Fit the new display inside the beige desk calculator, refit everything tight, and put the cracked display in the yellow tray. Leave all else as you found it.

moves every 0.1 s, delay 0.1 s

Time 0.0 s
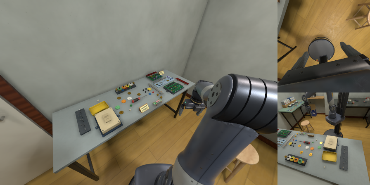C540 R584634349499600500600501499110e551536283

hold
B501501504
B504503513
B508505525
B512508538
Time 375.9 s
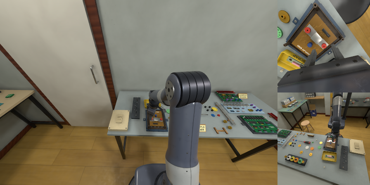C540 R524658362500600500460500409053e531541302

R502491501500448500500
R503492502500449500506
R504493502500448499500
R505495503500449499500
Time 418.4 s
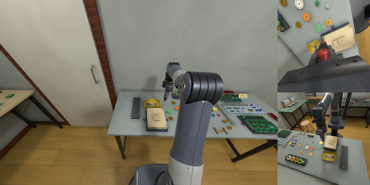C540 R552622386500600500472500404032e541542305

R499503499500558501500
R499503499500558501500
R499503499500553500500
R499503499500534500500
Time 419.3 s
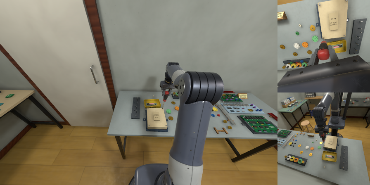C540 R551622385500600500401500488032e541542304

R501498499500495501500
R501493499500489501500
R501492499500482500500
R501496499500474500500
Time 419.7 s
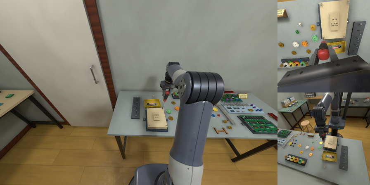C540 R551621385500600500402500479032e541542304

R501499499500461500500
R501499500500450500500
R501499500500444499500
R501499500500443499500
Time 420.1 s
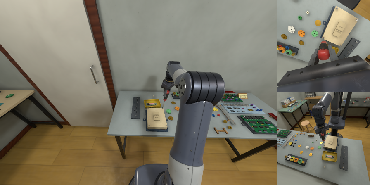C540 R551620385499600500429500430032e541542304

R501499500500442500500
R501499500500442500500
R500499500500443500500
R500499500500443500500
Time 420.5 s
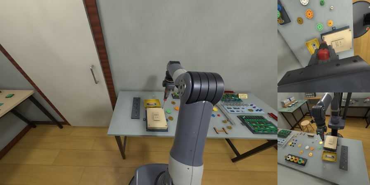C540 R552620386500600500508500400032e541542304

R500499501500443499500
R500499500500444499500
R499499500500443500500
R499500500500442500500
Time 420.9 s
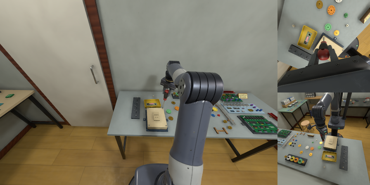C540 R551620386500600500581500441032e541542304

R500500499500443499500
R499499499500443499500
R499499499500443500500
R499499499499443500500
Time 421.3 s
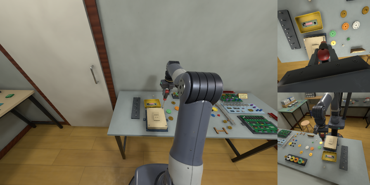C540 R551620386500600500597500525032e541542305

R499499498500442499500
R499499498500442499500
R500499498500443500500
R500500498500445500500
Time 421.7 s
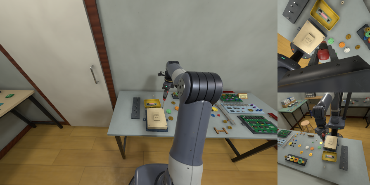C540 R550620386500600500543500590032e541542305

R500501498500459500500
R500502499500475500500
R501505499
R501508499500505500500
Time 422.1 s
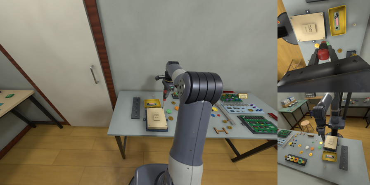C540 R550621386500600500482500598032e541542305

R500505499500527500500
R500504500500547500500
R501504500500556500500
R501504500500557501500
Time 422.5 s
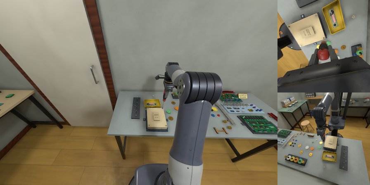C540 R550622386500600500518500598032e541542305

R502504500500558501500
R501504500500558501500
R501504500500558500500
R501504499500558500500
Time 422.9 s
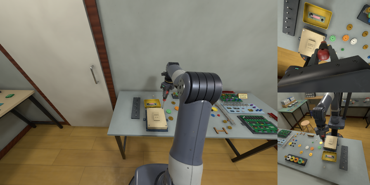C540 R551622386500600500586500551032e541543305

R502504499500558501500
R502504499500558501500
R501504499500558501500
R501504498500558501500
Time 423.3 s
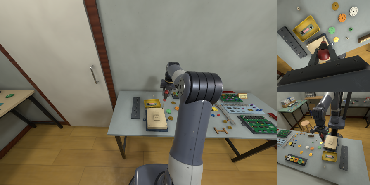C540 R551622386500600500594500467032e541543305

R501504498500558501500
R501503498500558501500
R500503498500557501500
R500503498500558501500
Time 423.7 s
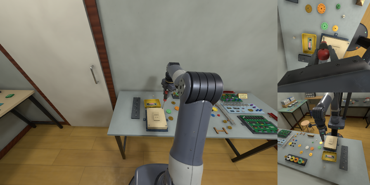C540 R552622386500600501536501407032e542542305

R499503498500558501500
R499503498500558501500
R499503498500558501500
R499503499500557501500
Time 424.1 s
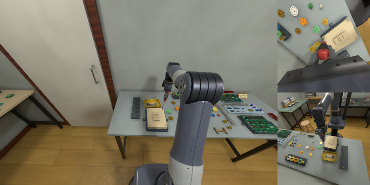C540 R551622385500600501452500412032e541542304

R499503499500558501500
R499503499500553500500
R499503499500534500500
R500503499500513500500
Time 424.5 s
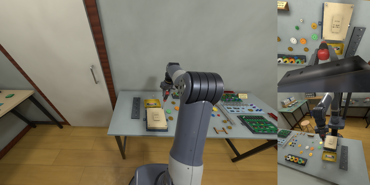C540 R551622385500600500403500477032e541542304

hold
hold
R500498500500495500500
R500493500500489500500
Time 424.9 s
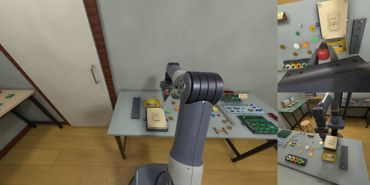C540 R551622385500600500401500488032e541542304

R501492499500482500500
R501495499500474500500
R501499499500461500500
R501500499500449500500
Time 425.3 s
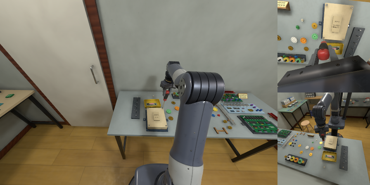C540 R551620385500600500408500461032e541542304

R501499500500444500500
R501499500500443500500
R501499500500443499500
R501499500500442499500
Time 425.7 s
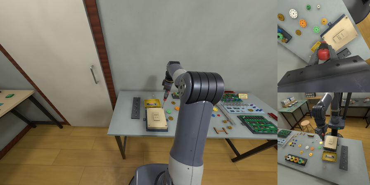C540 R551620385499600500465500406032e541542304

R501499500500442500500
R500499500500443500500
R500499500500443500500
R500499500500443499500
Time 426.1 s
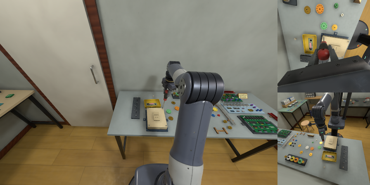C540 R552620386499600500550501413032e541542304

R500499500500443499500
R499499500500443500500
R499500500499443500500
R499500499500443499500
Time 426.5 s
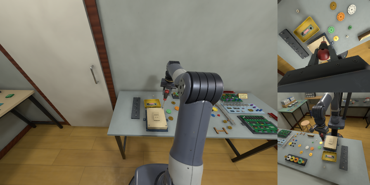C540 R551620386499600500598501482032e541542305

R499499499500442499500
R499499498500443500500
R499499499500443500500
R500499498500442500500
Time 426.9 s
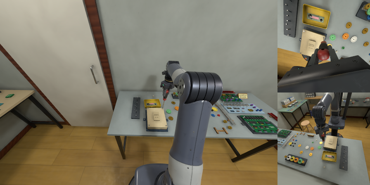C540 R551620386500600500578500563032e541542305

R500499498500443499500
R500499498500446499500
R499501498500458500500
R500503499500474500500
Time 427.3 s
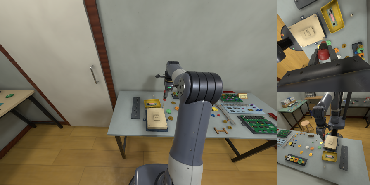C540 R550620386500600500503500600032e541542304

R501505499
R500507499500505500500
R500505499500528501500
R501504500500547501500
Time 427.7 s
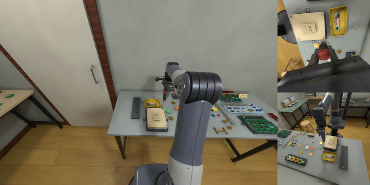C540 R550622386500600500484500599032e541542305

R501504500500556501500
R501504500500558500500
R501504500500558500500
R501504500500558501500
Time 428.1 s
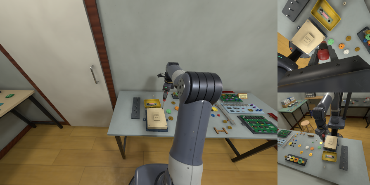C540 R551622386500600500558500582032e541543305

R502504500500557501500
R502504499500558501500
R501504499500558500500
R501504499500558500500
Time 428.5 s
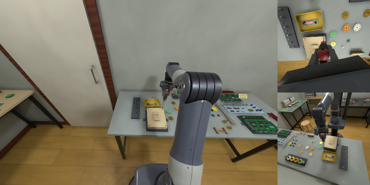C540 R551622386499600501600500510032e541543305

R501504499500557501500
R502504498500558501500
R501504498500558501500
R501504498500558501500
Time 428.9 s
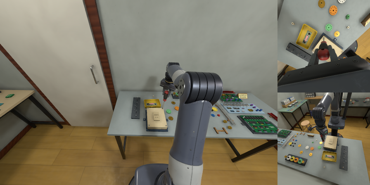C540 R551622386500600501572501430032e542543305

R500503498500558501500
R500503498500558501500
R500503498500558501500
R499503498500557501500
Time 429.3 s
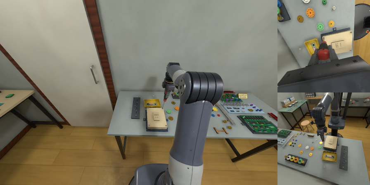C540 R552622386500600501493501400032e541542305

R499503498500557500500
R499503499500558501500
R499503499500558501500
R499503499500554501500
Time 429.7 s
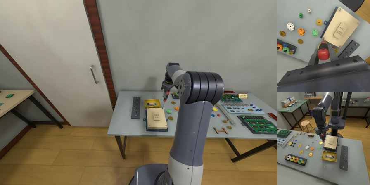C540 R551622385500600501420500440032e541542304

R499503499500534500500
R500503499500513500500
hold
hold
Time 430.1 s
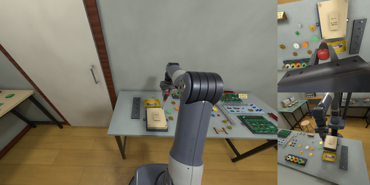C540 R551622385500600500401500488032e541542304

R500498499500495500500
R501494500500489500500
R501492500500482500500
R501495499500474500500
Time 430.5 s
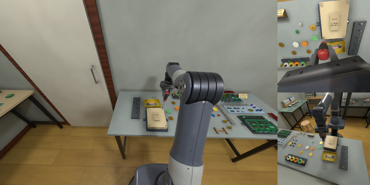C540 R551621385500600500402500480032e541542304

R501498499500461500500
R501499499499449500500
R501500500499444500500
R501500500500443500500
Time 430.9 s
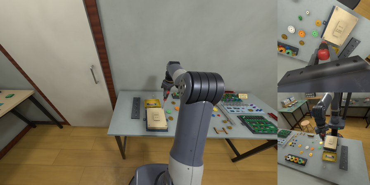C540 R551620385500600500429500430032e541542304

R501499500501443500500
R501498500500442500500
R500499500500442499500
R500500501500443499500
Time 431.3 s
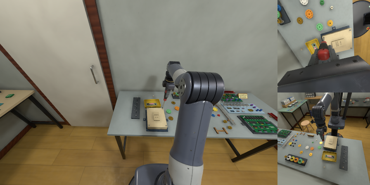C540 R552620386499600500508500400032e542542304

R500499500500443500500
R500499500500443500500
R499499500500443500500
R499499499500443499500
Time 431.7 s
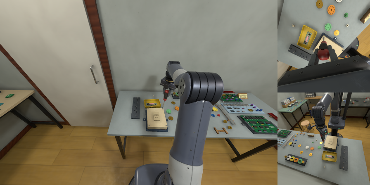C540 R551620386499600500581501442032e542542305

R499499499500443499500
R499499499500443500500
R499500499499443500500
R500500499500443499500
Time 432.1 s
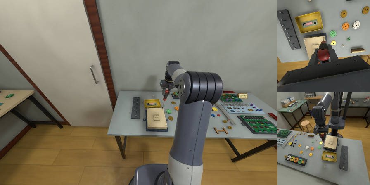C540 R551620386499600500597500525032e541542305

R499499499500443499500
R499499498500442500500
R500499498500443500500
R501499498500446500500
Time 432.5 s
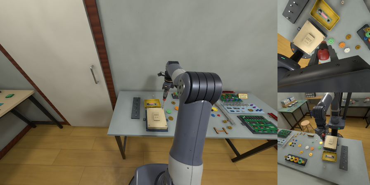C540 R550620386500600500543500590032e541542305

R500500498500459500500
R500503498500475500500
R500506499
R500507499500505500500
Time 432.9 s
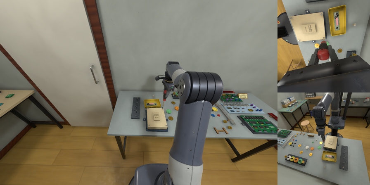C540 R550621386500600500482500598032e541542305

R500505499500527500500
R501504500500546500500
R501504500500555500500
R501504500500557500500
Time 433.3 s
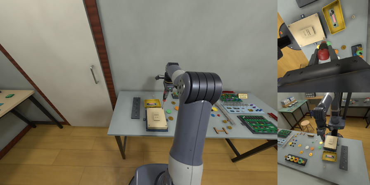C540 R550622386500600500517500598032e541543305

R501504500500557500500
R502504500500557501500
R502504499500557501500
R502504499500557501500
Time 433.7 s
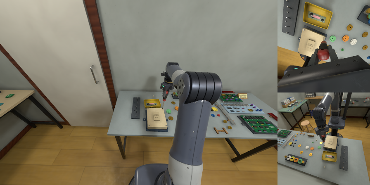C540 R551622386500600500586500552032e541543305

R501504499500558500500
R501504499499558501500
R501504499500557501500
R501504498500557501500
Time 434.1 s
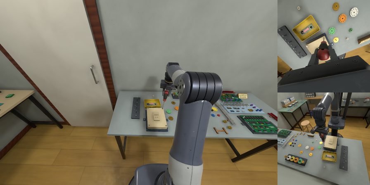C540 R551622387500600501595500469032e541543305

R501504498500557501500
R501504498500558501500
R501504498500558501500
R500504498500555501500
